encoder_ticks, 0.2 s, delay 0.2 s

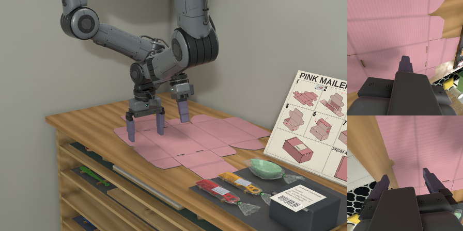R joints 10 5 -73 74 -23 -70 16, 215 65 56, 6 -1 -100, 98 -19 6, 94. L joints 1 -3 -7 71 -40 -65 17, 382 61 75, 0 -33 -95, -45 -84 29, 0. Torso joints 698. Base. Camera -646 -1022 603, 63 70 -33, 75 -66 4
2166,2107,1214,2887,1782,1253,2232,94,2055,2011,1973,2860,1592,1308,2245,0,698,0,0,2048

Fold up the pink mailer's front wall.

2165,2107,1214,2887,1782,1253,2232,94,2138,1994,2078,2683,1445,1373,2193,0,699,0,0,2048
